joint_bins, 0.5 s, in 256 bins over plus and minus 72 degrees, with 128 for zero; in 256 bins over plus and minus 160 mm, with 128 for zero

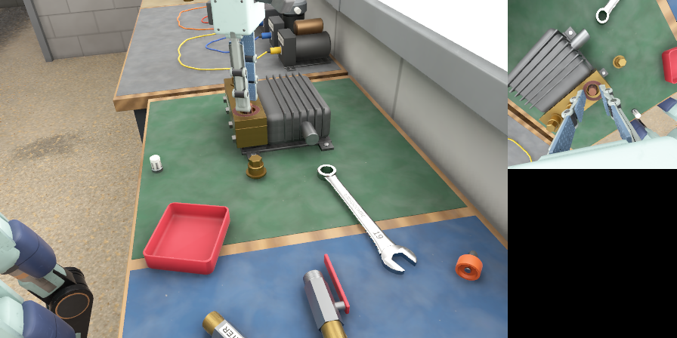R joints 29 38 25 103 -22 44 -125, 521 -85 961, 0 0 -100, -73 -68 0, 34. Torso joints 431. Base. Camera 200 -681 1275, 39 71 -58, 86 -51 -6

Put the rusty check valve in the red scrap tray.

127 130 127 127 127 127 129 63 128 128 128 128
